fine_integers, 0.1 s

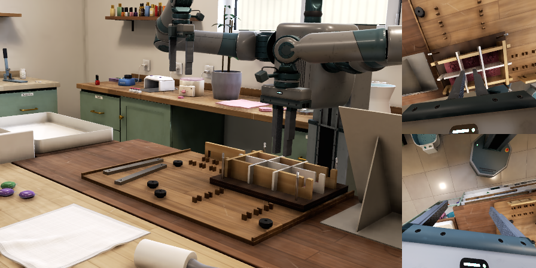R 467 -231 274, 0 0 -100, 0 100 0, 128. L 480 426 121, 0 0 -100, 25 -97 0, 24. Base. Camera 1249 1432 425, -46 -87 -21, -89 46 3
46737,-23072,27391,3,-31399,19,12800,47966,42613,12126,31138,3879,42,2414,0,0,0

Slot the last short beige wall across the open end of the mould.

46796,-23126,27354,2,-31406,-4,12800,47510,35090,13607,31318,-1723,15,2414,-1,-5,1
